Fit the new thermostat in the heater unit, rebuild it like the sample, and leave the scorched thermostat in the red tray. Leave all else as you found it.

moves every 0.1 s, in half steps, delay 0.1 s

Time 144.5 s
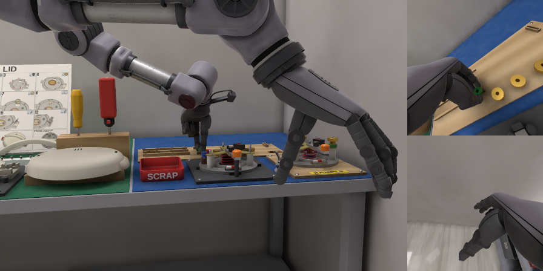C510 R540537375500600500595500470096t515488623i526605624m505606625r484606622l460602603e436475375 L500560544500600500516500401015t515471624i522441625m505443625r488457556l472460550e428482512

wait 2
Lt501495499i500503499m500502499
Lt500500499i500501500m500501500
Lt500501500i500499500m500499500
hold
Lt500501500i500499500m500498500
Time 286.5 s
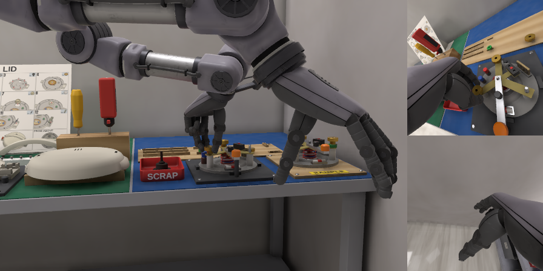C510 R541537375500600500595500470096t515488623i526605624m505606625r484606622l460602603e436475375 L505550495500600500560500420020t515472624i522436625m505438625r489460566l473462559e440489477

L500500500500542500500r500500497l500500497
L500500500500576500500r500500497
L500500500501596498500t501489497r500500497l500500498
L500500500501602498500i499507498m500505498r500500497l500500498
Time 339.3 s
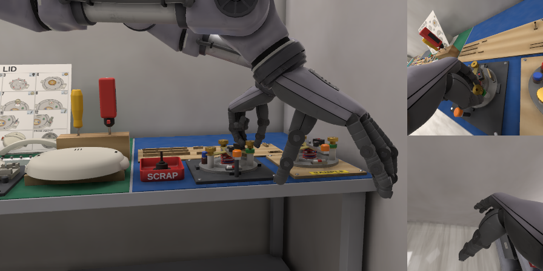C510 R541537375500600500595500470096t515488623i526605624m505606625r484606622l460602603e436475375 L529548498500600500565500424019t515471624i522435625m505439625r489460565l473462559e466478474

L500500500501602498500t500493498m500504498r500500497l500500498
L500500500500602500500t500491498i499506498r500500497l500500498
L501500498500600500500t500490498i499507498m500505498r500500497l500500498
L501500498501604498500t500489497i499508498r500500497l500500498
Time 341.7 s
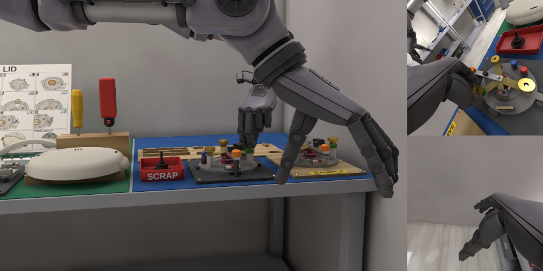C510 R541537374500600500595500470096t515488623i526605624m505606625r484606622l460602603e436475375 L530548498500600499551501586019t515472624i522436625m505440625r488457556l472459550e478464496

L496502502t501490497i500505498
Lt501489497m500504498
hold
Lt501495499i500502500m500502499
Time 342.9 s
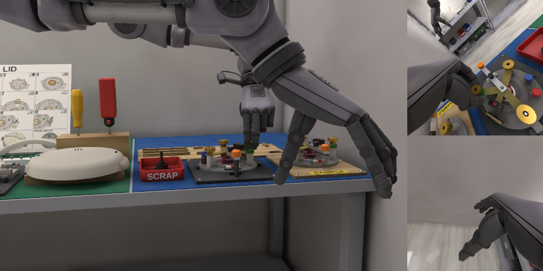C510 R541537375500600500595500470096t515488623i526605624m505606625r484606622l460602603e436475374 L530548499499600502481498598028t515476624i522432626m505434626r488457556l472459550e453473514

L498498496497396498500
L498498496497398498500m500501500
L500498497498398496500
L500498497498400496500t500499500m500498500r500501503l500501503
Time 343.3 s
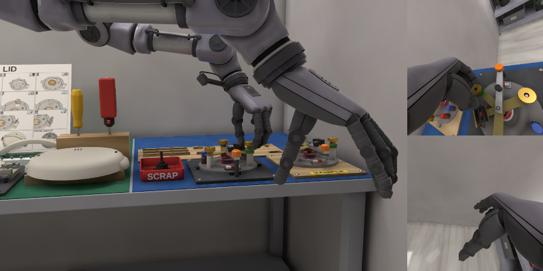C510 R540537375500600500595500470096t515488623i526605624m505606625r484606622l460602603e436475374 L529549499498600501418498558028t515476624i522432626m505434626r488457556l472459550e434478518

L499498494498404496500r500502504l500502503
L499498494500402497500r500502504l500502504
L501496496500398497500r500501505l500501504
L501498496500396497500r500501505l500501504
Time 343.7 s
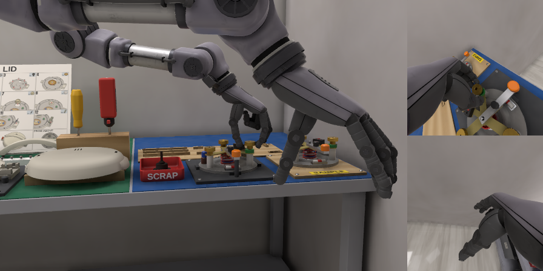C510 R540537375500600500595500470096t515488623i526605624m505606625r484606622l460602603e436475375 L529549499498600500401498489028t515475624i522431626m505432625r489459561l473462555e426485504

L501498496500394497500r500501504l500501504
L501498496500398497500
L501498498501396498500r500500501
L501498498501396498500r500500501
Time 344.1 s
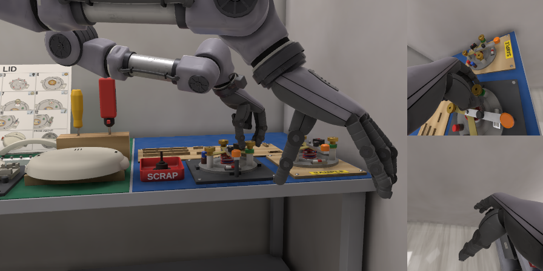C510 R540537375500600500595500470096t515488623i526605624m505606625r484606622l460602603e436475375 L529549498499600499436499423028t515475624i522431626m505432626r489460565l473463559e433489487

L501498498501396498500
L501498498501396498500
L501498498501396498500
L501498498500396500500
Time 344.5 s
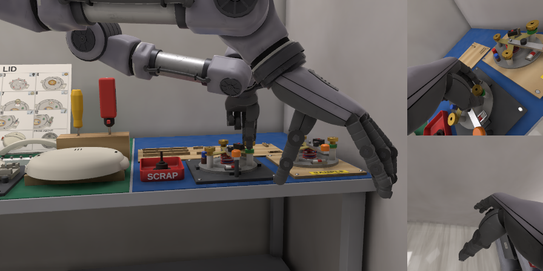C510 R540537375500600500595500470096t515488623i526605624m505606625r484606622l460602603e436475375 L529548498500600500508500400028t515475624i522431626m505432625r489460566l473463559e451485476

L502500501500398500500
L502500501500396500500
L500500503500398500500
L499498502500420500500
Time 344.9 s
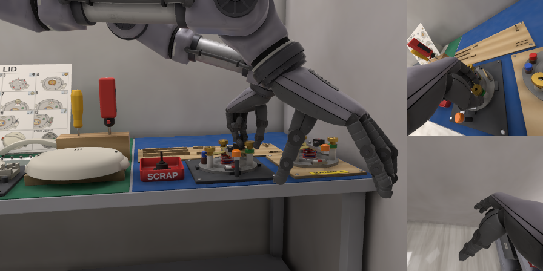C510 R541537375500600500595500470096t515488623i526605624m505606625r484606622l460602603e436475375 L529548498500600500575500434028t515475624i522431626m505432625r489460566l473463559e472473473

L499498502500458500500
hold
hold
hold
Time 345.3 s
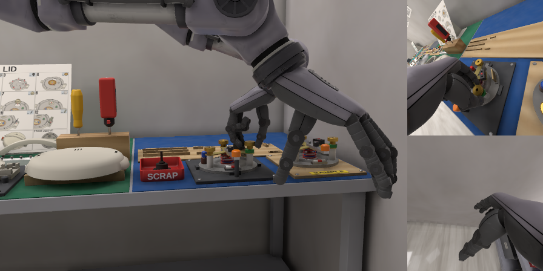C510 R541537375500600500595500470096t515488623i526605624m505606625r484606622l460602603e436475375 L529548498500600500586500448028t515475624i522431626m505432625r489460566l473463559e477469473

hold
Lt500498500i500503500m500502500
L502500501500502500500t500495500i499506500m500505500
Lt500495500m500505500
Lt500495500i499506500m500506500
L498500499500502500500t500501500i500501500m500506500
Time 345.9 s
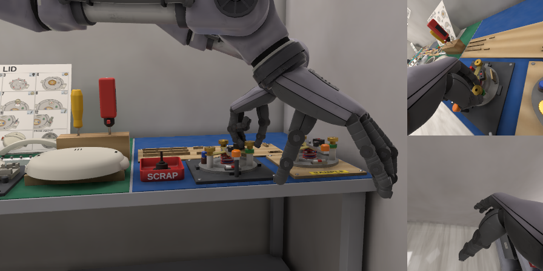C510 R541537375500600500595500470096t515488623i526605624m505606625r484606622l460602603e436475375 L529548498500600500585500448021t515472625i522436626m505437626r489460566l473463559e477469473

L498500499500504500500t501496499i500504499m500502499
L501502498500510500500t501490497i500505498m500502498r500500499l500500499
L501502498500522500500t501486496i499507497m500503497r500500497l500500497
L501500498500554500500i499507498m500504498
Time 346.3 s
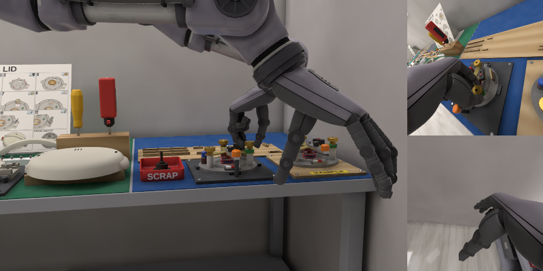C510 R541537375500600500595500470096t515488623i526605624m505606625r484606622l460602603e436475375 L530548498500600500580500440019t515471624i522436626m505437625r489460565l473463558e475471473

L500500500500586500500i499508498m500505498r500500497l500500498
L498500499500600500500r500500497l500500498
L500500500501602498500t501488497i499509498m500506498l500500498
L500500500501602498500i499509497r500500497l500500498
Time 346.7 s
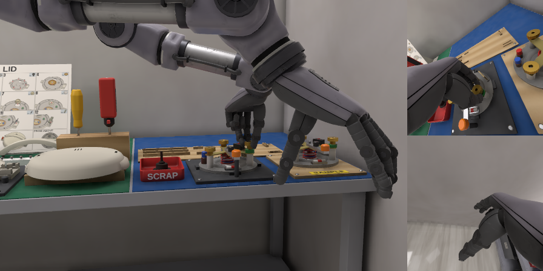C510 R541537375500600500595500470096t515488623i526605624m505606625r484606622l460602603e436475374 L529548498500600500523500403019t515471624i522436626m505438625r489460561l473463555e455483475

L500500500501604498500l500499498
L500500500500600500500r500499497l500499498
L500500500498602499500
L500500500498604499500
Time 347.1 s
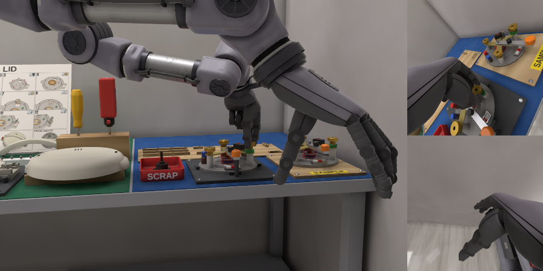C510 R541537375500600500595500470096t515488623i526605624m505606625r484606622l460602603e436475374 L529548498499600500448500414019t515471624i522436625m505438625r488459557l473462552e436489484

L500500500498600499500t500487497r500499499l500499499
L500500500498604499500
L500500500498604499500
L500500500498600499500r500499499l500499499
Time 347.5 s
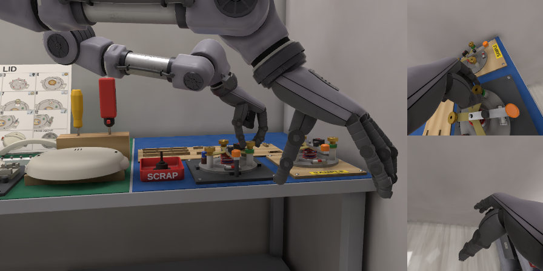C510 R540537375500600500595500470096t515488623i526605624m505606625r484606622l460602603e436475375 L529548498500600501404500474018t514470624i522436625m505438625r488458557l472461552e426487500

L500500500497602500500
L500500500497600500500
L500502500497598500500
L500502500499598502500
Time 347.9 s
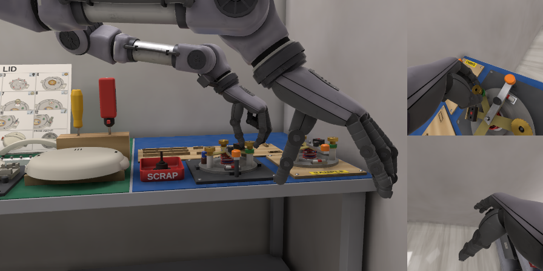C510 R541537375500600500595500470096t515488623i526605624m505606625r484606622l460602603e436475375 L530548498500600501412500548018t514471624i522436625m505438625r488457556l472460551e431479516

L500500500499596502500
L500500500498598503500
L499500502498602503500
L499500502498604503500
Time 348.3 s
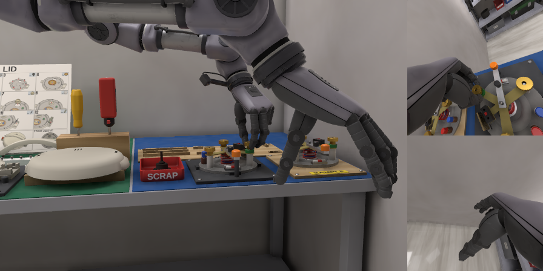C510 R541537375500600500595500470096t515488623i526605624m505606625r484606622l460602603e436475375 L530548498501600501467499594018t514471624i522436625m505438625r488457556l472460551e448474516

L499502502498602503500t503487496
L500502500500598503500
L500500500500594503500
L498498499499570504500
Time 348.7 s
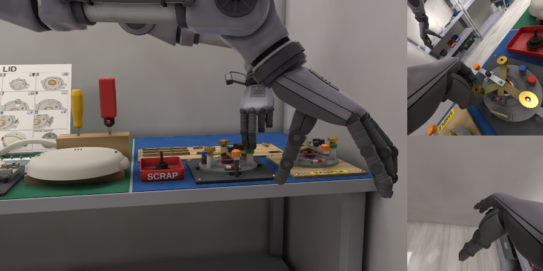C510 R540537375500600500595500470096t515488623i526605624m505606625r484606622l460602603e436475375 L530549498502600500539499592018t516470624i522435625m505438625r488457556l472460551e472468500

L497498498501532506500t500489497
hold
hold
L497500500500500500500i499508498m500504498
